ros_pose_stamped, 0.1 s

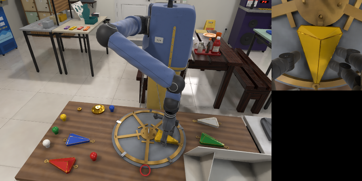R 786 106 37, -3 2 -100, -98 21 3, 63, tips 0 -45 176, 15 46 178, -15 35 178. Base. Camera 1482 83 830, -80 -19 -57, -24 97 1
pose: {position: {x: 0.7861, y: 0.1060, z: 0.0371}, orientation: {x: 0.627, y: -0.779, z: -0.016, w: 0.006}}
gripper: {position: 0.0628}
thumb: {thumb_x: 0.0000, thumb_y: -0.0445, thumb_z: 0.1764}
index: {index_x: 0.0152, index_y: 0.0463, index_z: 0.1781}
middle: {middle_x: -0.0152, middle_y: 0.0352, middle_z: 0.1776}
base: {forward: 0.0000, left: 0.0000, turn_left: 0.000}

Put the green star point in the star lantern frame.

pose: {position: {x: 0.7851, y: 0.1119, z: 0.0527}, orientation: {x: 0.628, y: -0.778, z: -0.012, w: -0.012}}
gripper: {position: 0.0624}
thumb: {thumb_x: 0.0000, thumb_y: -0.0442, thumb_z: 0.1763}
index: {index_x: 0.0152, index_y: 0.0464, index_z: 0.1780}
middle: {middle_x: -0.0152, middle_y: 0.0350, middle_z: 0.1777}
base: {forward: -0.0001, left: 0.0000, turn_left: 0.000}
